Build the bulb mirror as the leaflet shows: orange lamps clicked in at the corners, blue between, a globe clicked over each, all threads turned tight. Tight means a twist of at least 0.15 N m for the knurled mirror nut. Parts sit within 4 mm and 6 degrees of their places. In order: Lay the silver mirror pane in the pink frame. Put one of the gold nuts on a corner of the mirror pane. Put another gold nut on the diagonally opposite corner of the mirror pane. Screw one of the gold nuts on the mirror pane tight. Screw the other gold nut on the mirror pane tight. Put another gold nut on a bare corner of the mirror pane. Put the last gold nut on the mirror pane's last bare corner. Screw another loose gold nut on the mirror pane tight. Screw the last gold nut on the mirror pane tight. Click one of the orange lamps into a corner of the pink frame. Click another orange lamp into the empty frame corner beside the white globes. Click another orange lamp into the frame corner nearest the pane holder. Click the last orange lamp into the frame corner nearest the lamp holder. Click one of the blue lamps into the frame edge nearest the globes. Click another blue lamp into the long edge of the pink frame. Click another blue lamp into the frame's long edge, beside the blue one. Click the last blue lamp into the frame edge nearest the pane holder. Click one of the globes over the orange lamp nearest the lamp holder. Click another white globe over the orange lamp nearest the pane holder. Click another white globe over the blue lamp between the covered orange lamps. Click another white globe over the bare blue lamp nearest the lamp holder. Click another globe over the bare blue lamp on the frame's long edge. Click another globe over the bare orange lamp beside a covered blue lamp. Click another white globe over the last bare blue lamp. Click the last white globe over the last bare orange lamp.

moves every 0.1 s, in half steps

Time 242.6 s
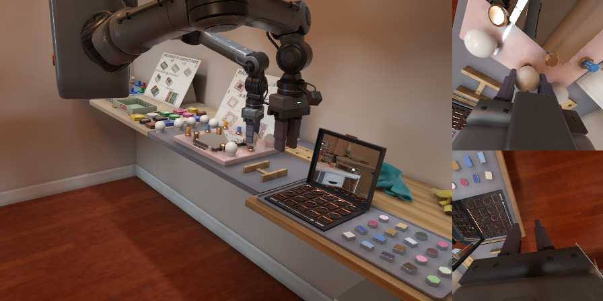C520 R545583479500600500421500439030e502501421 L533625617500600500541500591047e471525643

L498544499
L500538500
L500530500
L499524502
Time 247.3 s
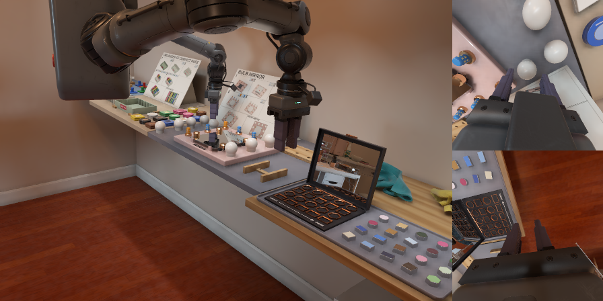C520 R545583479500600500421500439030e502502421 L493627706499600500510500599056e434525672

L502546497
L500544500
L500536500501500498500
L500526500
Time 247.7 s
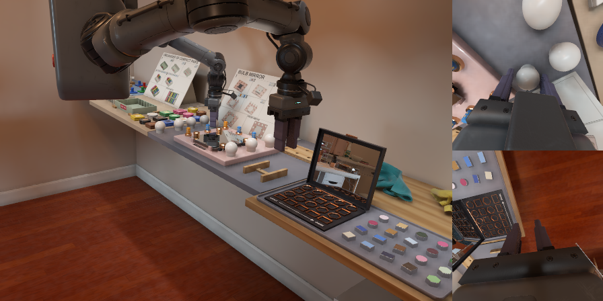C520 R545583479500600500421500439030e502502421 L493636705500600500510500599056e436531671

L500514500
hold
hold
L499500502500500500460
L500500500500500500460
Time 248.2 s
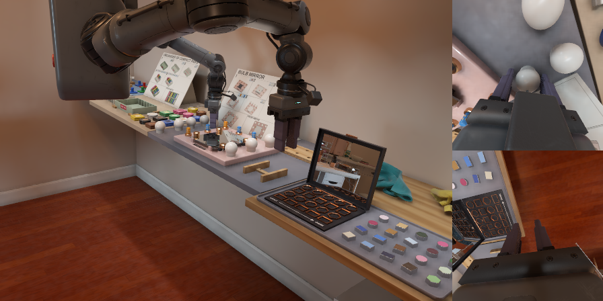C520 R545583479500600500421500439030e502502421 L493637705500600500510500599056e437532671

L500500500500500500460
hold
hold
L500500500500500500490
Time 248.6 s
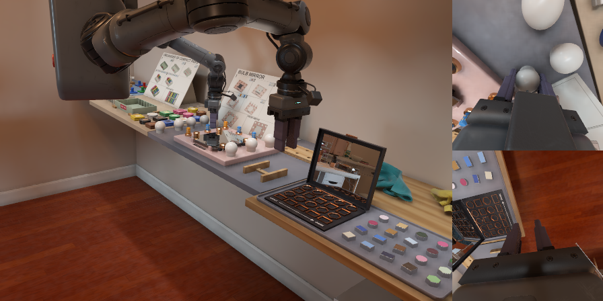C520 R545583479500600500421500439030e502502421 L493637705500600500510500599047e437532671

L500496500500500500490
L500474500500496500490
L501448498500492500500
L514428485500488500500
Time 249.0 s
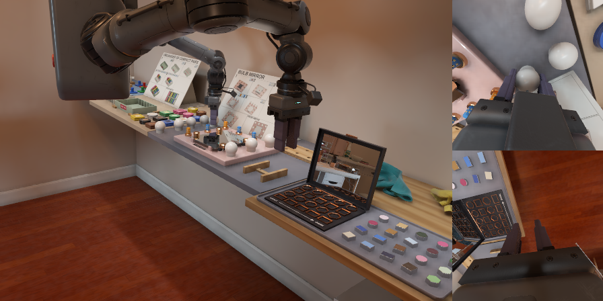C520 R545583479500600500421500439030e502502421 L493631705500600500507500600047e435528672

L528424465499486502500
L547448444499486502500
L563478426500486500500
L568492417500486500500
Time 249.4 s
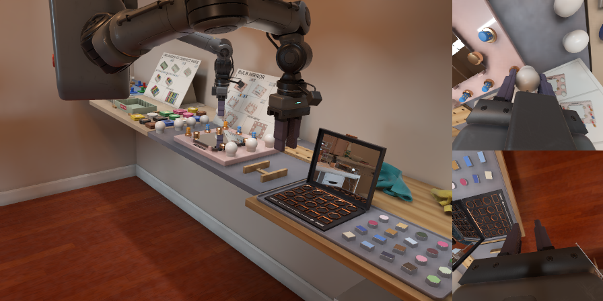C520 R545583479500600500421500439030e502502421 L503619694500600500496500600047e438523670

L568494417500484500500
L570492418498484499500e554496467
L570492418498486499500
L569494420500486500500
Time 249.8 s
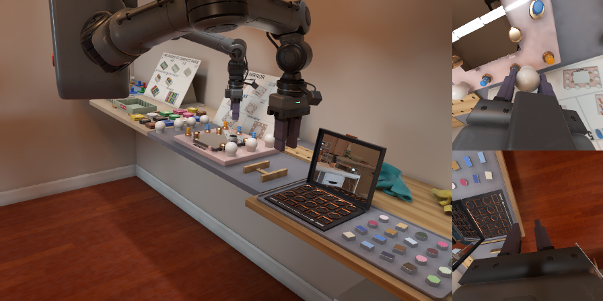C520 R545583479500600500421500439030e502501421 L516618677500600500486500599047e450523664

L567494419500484500500
L569494420500486500500
L566498425500486500500
L550510439500488500500
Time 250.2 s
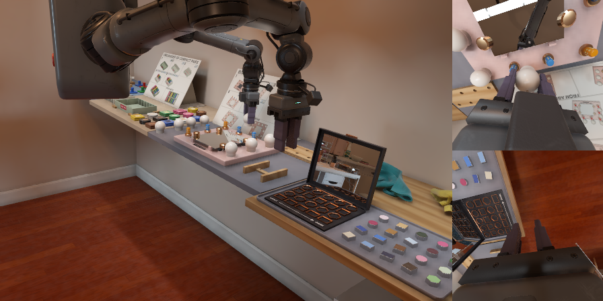C520 R545583479500600500421500439030e502501421 L533617657500600500473500596047e463525652

L534516459500492500500
L516512481
L505504496
hold
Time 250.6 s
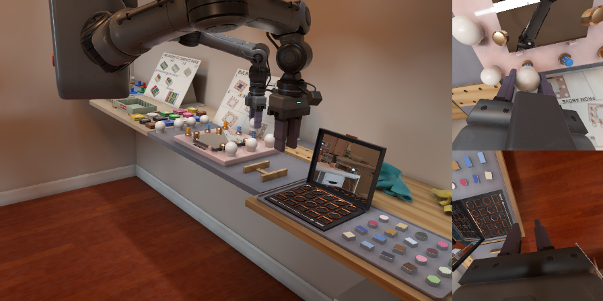C520 R545583479500600500421500439030e502501421 L537619651500600500469500595047e468527647

L500500500
L500504500
L500522500
L498540499
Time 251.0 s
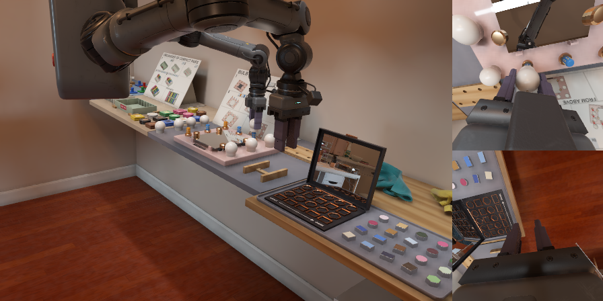C520 R545583479500600500421500439030e502501421 L538621652500600500469500595047e468528647

L499548497
L501544498
L500540500
L500532500
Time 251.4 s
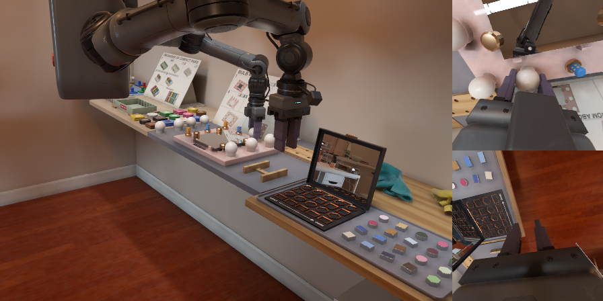C520 R545583479500600500421500439030e502501421 L537630651500600500469500595047e469534645

L498524499
L498520499500500500500
L498508499
L497498498
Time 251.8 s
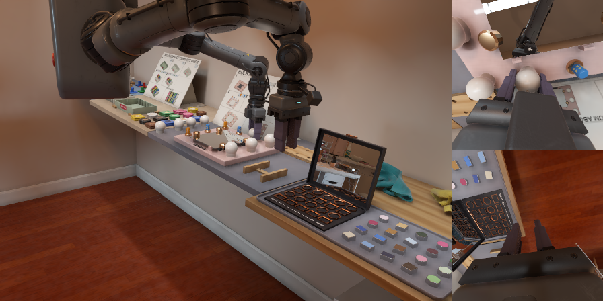C520 R545583479500600500421500439030e502501421 L538631651500600500469500595046e470534644

L498496499
hold
hold
L498494499500500500510
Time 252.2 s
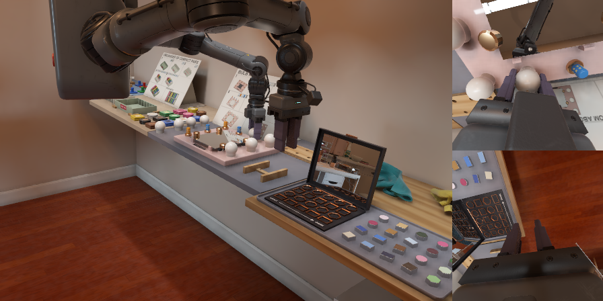C520 R545583479500600500421500439030e502501421 L538631651500600500469500595046e469534645

hold
hold
hold
hold
